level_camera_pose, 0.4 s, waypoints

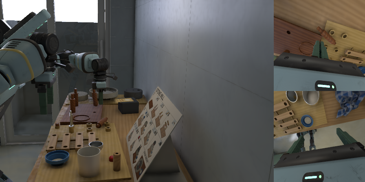R -298 280 883, -1 100 -1, 13 -1 -99, 110. L -188 429 1433, 1 100 0, 23 0 -97, 3. Base. Camera 1358, 1 24 97, 100 -3 0
R425570471499600499513499401110 L453607608501600500523500403003 B500500500

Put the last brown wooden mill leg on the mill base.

L454606605515599494477498403044
